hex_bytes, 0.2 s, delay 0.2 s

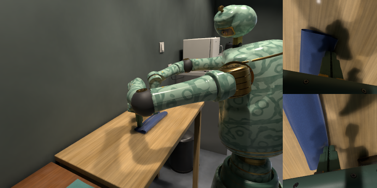R 60 426 978, -1 100 0, -85 0 53, 2. L -35 428 834, 1 100 0, -84 0 54, 2. Base. Camera 448, -2 30 96, 100 6 0

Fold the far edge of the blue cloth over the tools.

7F88DE7F1800800800CB57FF8E17EC800800800CB8800800800
